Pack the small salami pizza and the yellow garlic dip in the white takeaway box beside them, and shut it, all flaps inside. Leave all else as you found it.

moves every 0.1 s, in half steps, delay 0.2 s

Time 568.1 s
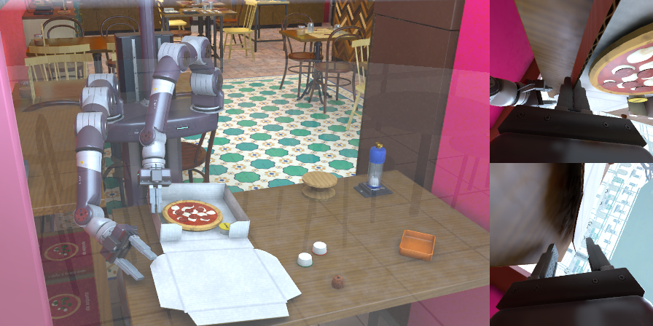C523 R439691519576534444553418523055e387623601 L434682580508581442594513532006e443581653

R506496505 L502496503501500502500
R513494507
R525492506
R534492504 L501498504
R541494504
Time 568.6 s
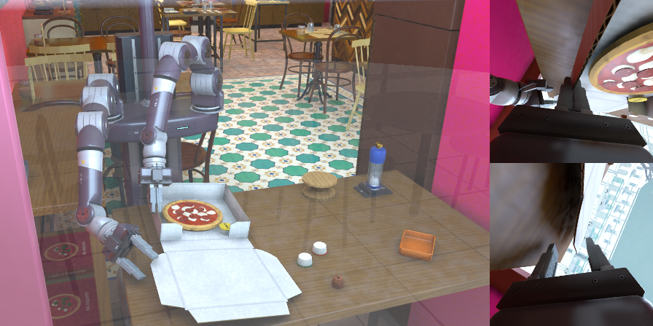C523 R440691519576534444553418523055e388622601 L434682580508581442594514532006e443580653

R544494504
R541488504494492499500 L500502503500500497500
R531478507489484499500 L498508504502500496500
R517460512482470499500 L495518504504500492500
R508442517476462498500 L494524505504500489500
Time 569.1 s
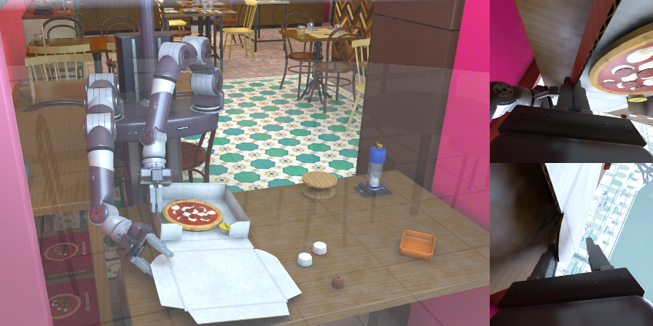C523 R451689519578532447552419526055e393624602 L434683580509581443594512533006e443581653

R498430524471456502500 L494530505503502488500
R493424531468454504500 L494530505503502488500
R490422536467454510500 L496524505504500492500
R489424544465456514500 L496518508505502496500
R486424551462458517500 L498514507503502498500
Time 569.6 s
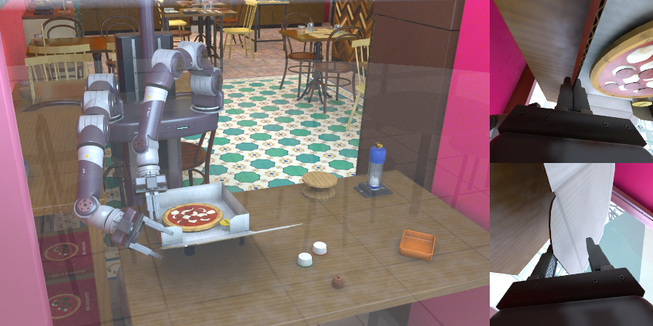C523 R451674524592525470538430560055e388625601 L433689580518581445594502533006e438586650

R483426559462460519500
R479430564462462522500 L498502504
R477434571462464522500
R475440575462464522500
R473444576460466523500
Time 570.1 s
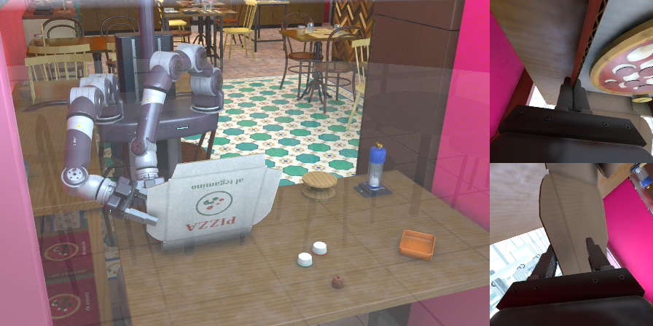C523 R446657537593535492522461589055e385604601 L432691580519582447595499532006e437587648

R472452578458468525500
R468462580458470527500
R467472581456472529500
R467482581456474529500
R469490577458478527500
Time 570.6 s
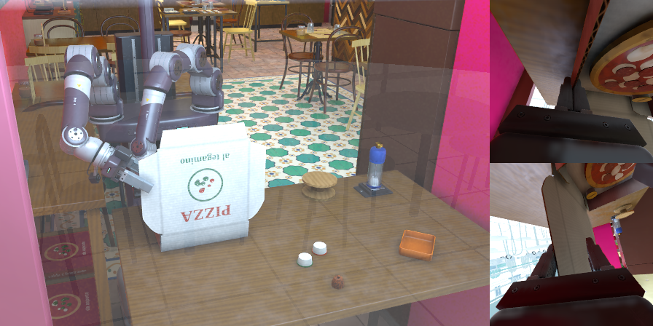C523 R439646556584554500501499600055e383576610 L432691580519583447595500532006e437587648

R471496570460482523500
R479498554469486519500
R487500535480490513500
R493500518489494506500
hold
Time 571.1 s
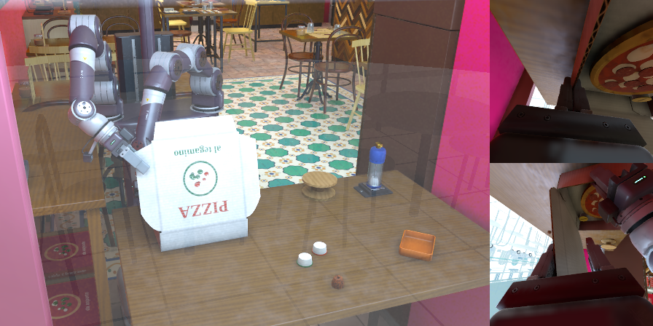C523 R432644572571569491482531593055e383556627 L432691580519582446595500532006e437587648

hold
R501498504
R501498504501500502460 L501498502497500500540
R503496500501500502460
R504496495500500500460 L501498502
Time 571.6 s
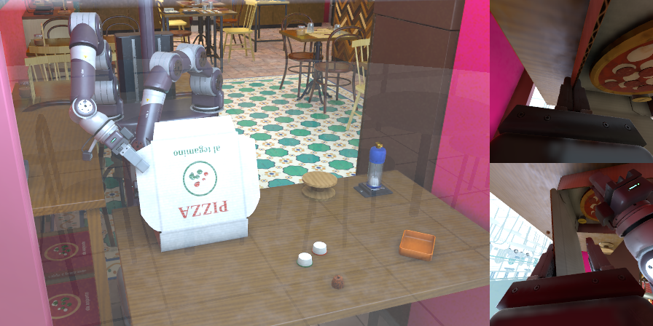C523 R431644573571570490481532593055e383555628 L432691580519582447595500532009e437587648

R505496491500500500488
R508494484503500500500 L501496502
R508496484506498501500 L501488504
R507498482507498502500 L499474506
R506500488 L498456507
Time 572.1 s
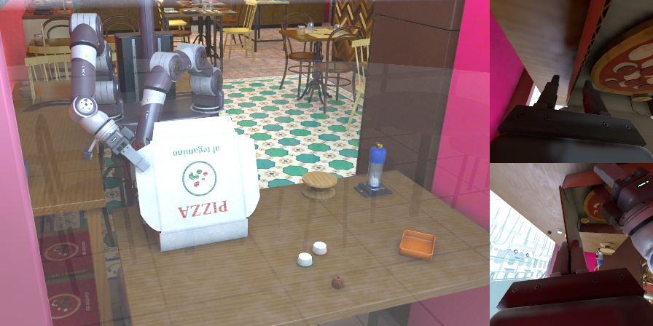C523 R432643569571570491480532593007e383556626 L432690580519582446595500532046e437587649

R505500491504500499500 L500440510
L513432517503506500500
L532432526503510500500
L561436533506516501500
L584442543506522501500e571430536
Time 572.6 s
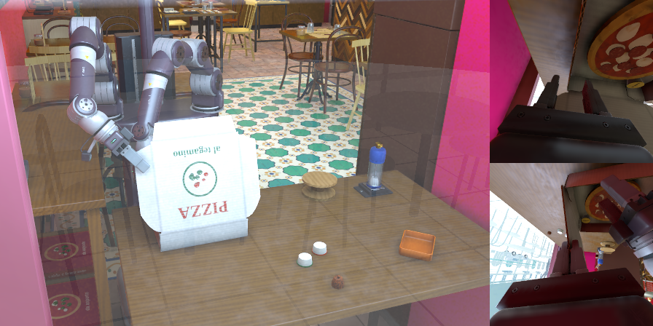C523 R433642566570571493480530593007e384558625 L433677583517582446596500529046e439577653

L602450550508526501500
L608456555508526501500
L613460554506526501500
L614460553503528498500
L615462550499534496500
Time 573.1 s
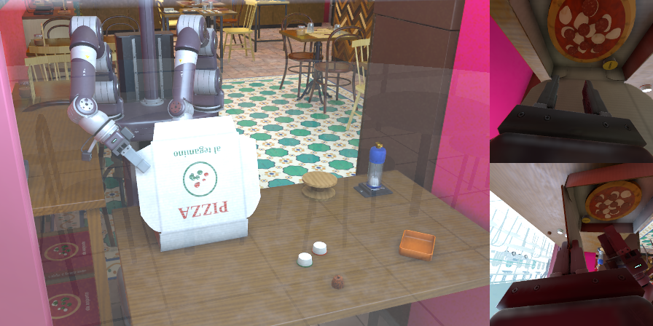C523 R433642566570571493480530593007e384558624 L456664594505585448600500509046e456560664

L615462547494542495500
L614460546488548494500
Re499506496 L613458541484552492500e557498542
L611454533483556491500e563496517
L610452524480562490500e571504503
